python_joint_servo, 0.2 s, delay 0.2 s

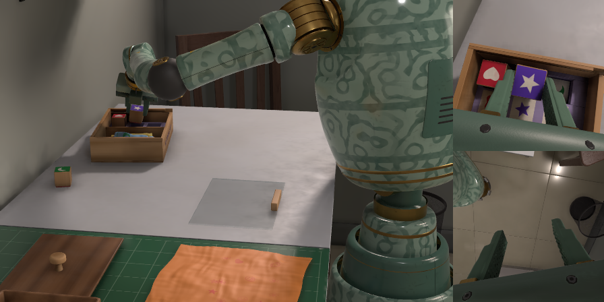R joints 84 64 -73 118 124 -117 21, 439 -299 149, 0 0 -100, 94 -34 0, 58. L joints 58 57 -51 83 86 -60 -2, 637 379 73, 57 -21 -80, -54 -82 -17, 35. Torso joints 273. Base. Camera -1177 1240 650, 80 -51 -33, -54 -84 0
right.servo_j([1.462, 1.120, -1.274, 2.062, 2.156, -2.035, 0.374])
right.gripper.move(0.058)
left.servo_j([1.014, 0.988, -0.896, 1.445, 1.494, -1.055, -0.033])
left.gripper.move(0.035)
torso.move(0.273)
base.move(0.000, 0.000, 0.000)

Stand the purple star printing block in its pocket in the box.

left.servo_j([0.987, 0.984, -0.896, 1.438, 1.469, -1.016, -0.051])
left.gripper.move(0.024)
